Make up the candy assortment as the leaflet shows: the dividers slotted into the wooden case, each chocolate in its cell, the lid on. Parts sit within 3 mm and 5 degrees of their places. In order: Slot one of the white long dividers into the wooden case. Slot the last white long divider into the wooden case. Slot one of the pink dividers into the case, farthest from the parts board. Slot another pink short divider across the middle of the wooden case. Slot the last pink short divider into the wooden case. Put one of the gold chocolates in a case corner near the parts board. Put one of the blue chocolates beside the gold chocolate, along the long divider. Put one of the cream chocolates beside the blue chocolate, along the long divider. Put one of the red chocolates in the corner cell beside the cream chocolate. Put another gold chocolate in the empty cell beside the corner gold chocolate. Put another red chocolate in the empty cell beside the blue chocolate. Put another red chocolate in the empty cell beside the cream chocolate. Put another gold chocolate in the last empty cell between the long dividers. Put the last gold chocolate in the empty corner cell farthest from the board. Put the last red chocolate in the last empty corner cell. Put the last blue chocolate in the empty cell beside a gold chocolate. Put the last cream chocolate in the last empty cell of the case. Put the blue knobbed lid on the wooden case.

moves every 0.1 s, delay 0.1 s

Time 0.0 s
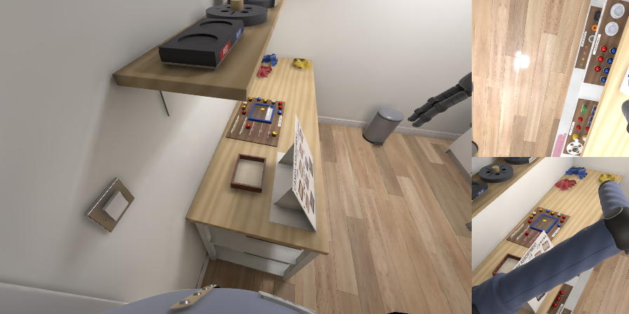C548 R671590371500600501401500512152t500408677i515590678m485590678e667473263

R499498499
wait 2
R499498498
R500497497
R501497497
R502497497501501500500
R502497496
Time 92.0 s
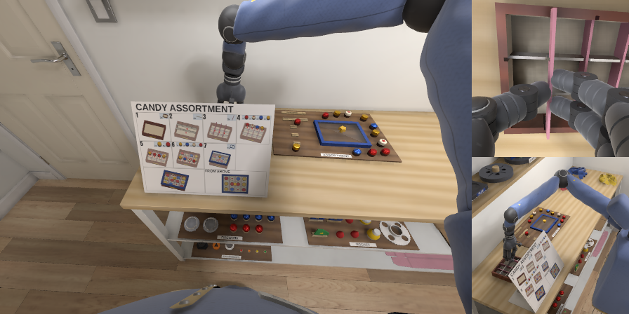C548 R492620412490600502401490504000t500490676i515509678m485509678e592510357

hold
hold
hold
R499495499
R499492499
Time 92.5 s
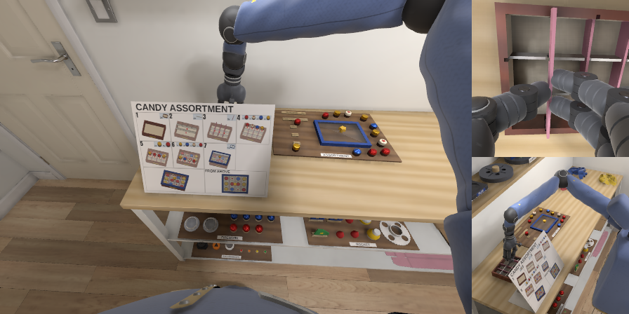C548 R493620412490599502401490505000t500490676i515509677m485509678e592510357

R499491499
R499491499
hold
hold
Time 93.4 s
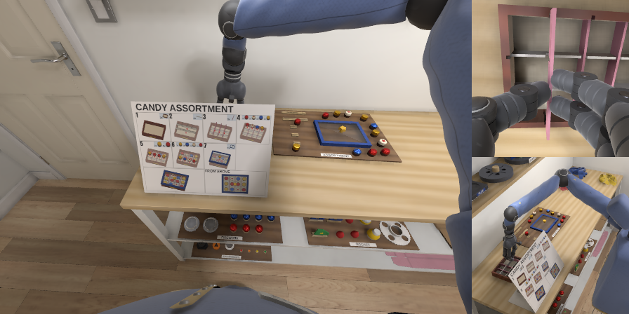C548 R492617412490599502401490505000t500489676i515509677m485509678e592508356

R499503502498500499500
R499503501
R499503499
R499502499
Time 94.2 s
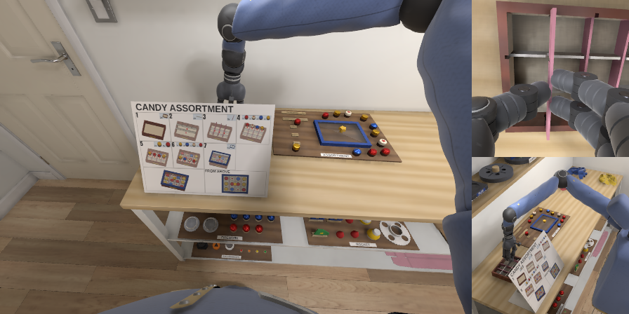C548 R493620413491600501401491505000t500489676i515509677m485509678e591510357

R497500500
R498501499
R499501499
hold
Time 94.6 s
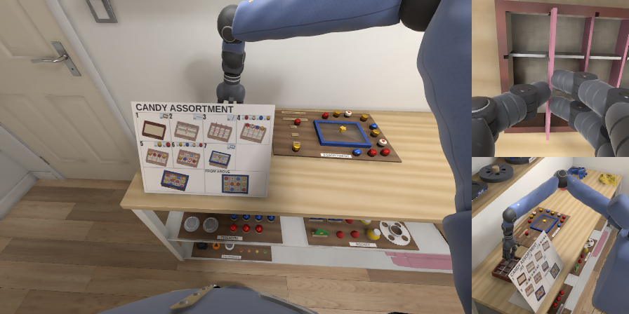C548 R492620413491600501401491505000t500489676i515509678m485509678e591509357

hold
R499499499
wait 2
R499501499
R499503499
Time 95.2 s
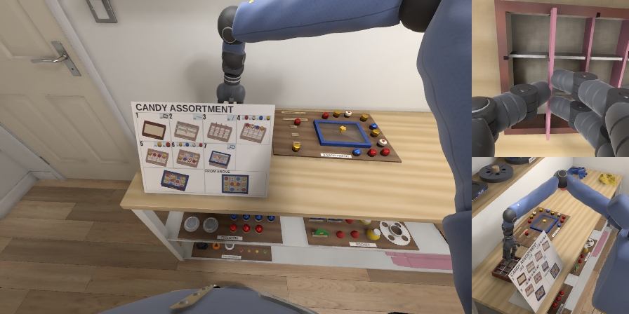C548 R492621413491600501401491505000t500489676i515509678m485509678e591510357

R499505499
R499504500
R499503499
R499501499
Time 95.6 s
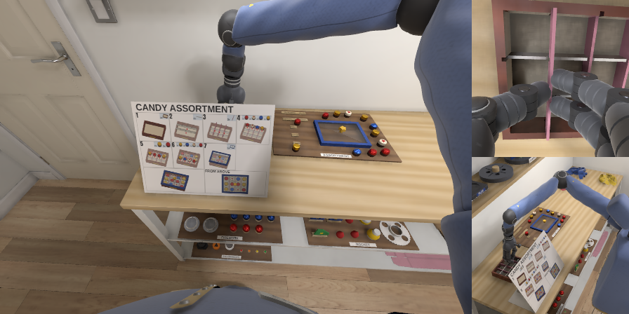C548 R492623413491600501401491505000t500489676i515509678m485509678e590511358

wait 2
Rt500513494i500489495m500489495
Rt500504498i500496498m500496498
Rt500499500i500501500m500501500
Rt500498500i500502500m500502500
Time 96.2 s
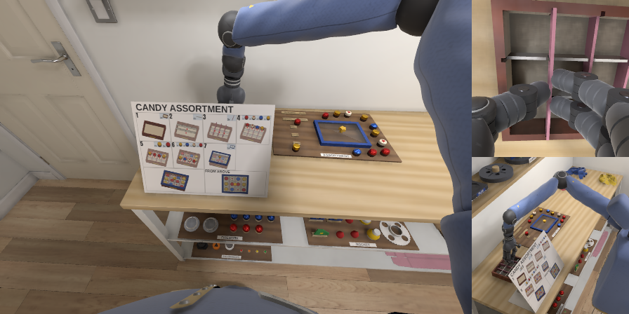C548 R492624413491600501401491505000t500488676i515510678m485510678e591512358

Rt500497500i500503500m500503500
Rt500496500i500504500m500504500
Rt500488500i500512500m500512500
Rt500487500i500514500m500514500
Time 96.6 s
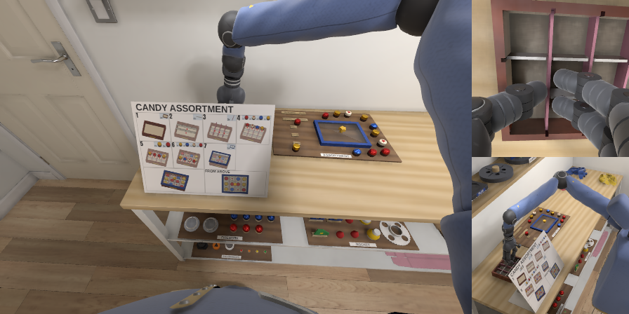C548 R492624413491600501401491505007t500484676i515514678m485514678e591511358

hold
Rt500495500
hold
hold
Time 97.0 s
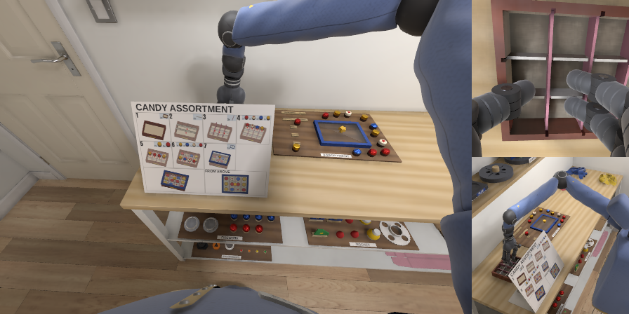C548 R492624413491600501401491505032t500472676i515526678m485527678e591511358

hold
R500498499
R500496499
R499489499
R501482499
R511478499
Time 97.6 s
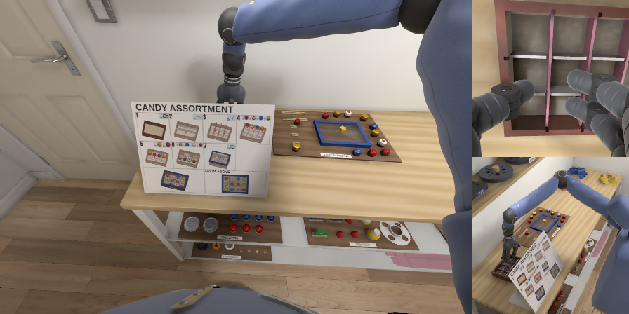C548 R493621413491600501401491505032t500472676i515526678m485527678e591510357

R524479498500500499500e515477488
R541486497e525472482
R552494497500499500500e537485482
R559498496e545498482
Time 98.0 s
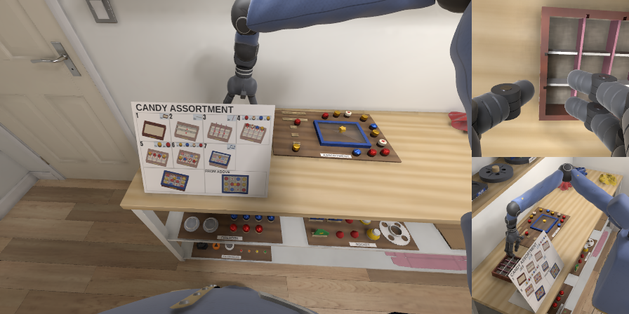C548 R507614412492600501400492505032t500472676i515526678m485527678e598501352

R560499497e544501482
R558499497e541501481
R558498496500499499500e540501479
R559498496e538501478
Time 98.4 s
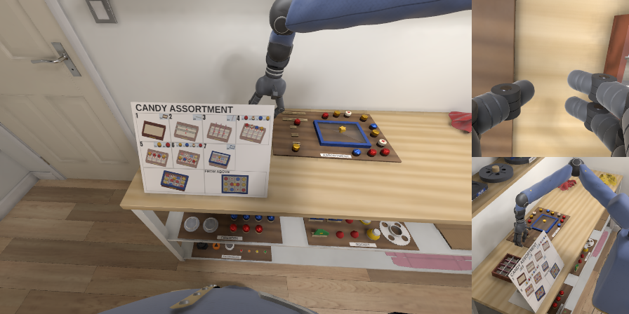C548 R532614411491600501401491504032t500472676i515526678m485527678e618500343

R558498496e536502478
R558499496e534503478
R558499497e533503477
R558498497e531503477
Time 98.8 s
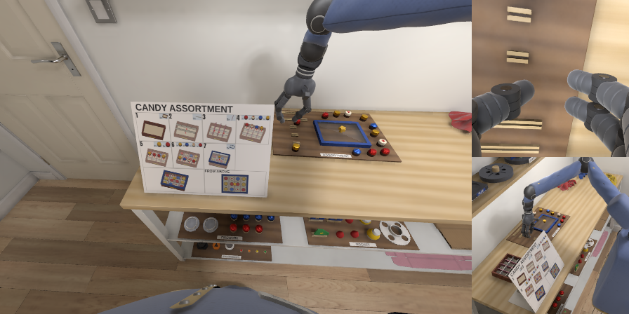C548 R558614410491600501400491503032t500472676i515526678m485527678e635500332

R558498496500499499500e529504477
R559498496e527504477
R558498497e525504478
R558498496e523505479
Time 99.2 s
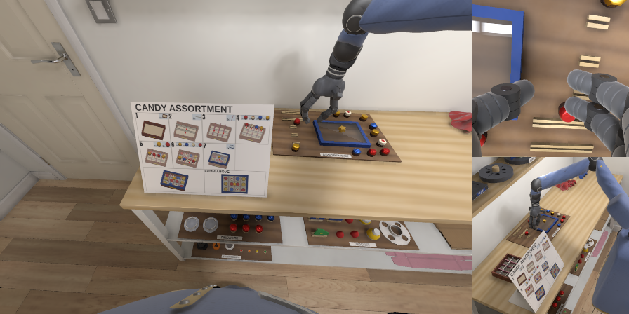C548 R585614408491600501400491503032t500472676i515526678m485527678e649501320

R558499496e521505479
R558498497500499499500
R557497496
R558498496e516505483
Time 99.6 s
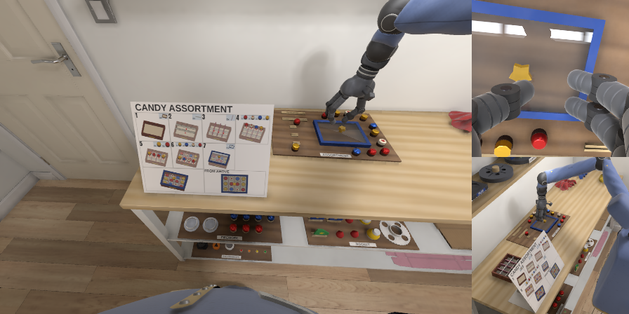C548 R610613407491600501400491502032t500472676i515526678m485527678e659502310

R559499496e514504484
R558498497e511504487
R556498497e512510489
R549501497e511513492
